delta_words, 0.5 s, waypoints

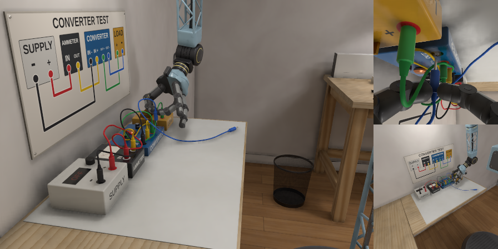R -100 325 990, -40 62 -67, 85 -2 -52, 5, tips 0 -16 159, 30 93 177, 0 12 161, -30 107 171. Camera 408, 0 35 94, 100 0 0

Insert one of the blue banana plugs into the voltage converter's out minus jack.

R left 1 down 4 near 5 tipnear 1 tipleft 1 close 5t500507496i500501500m500488493r500501499
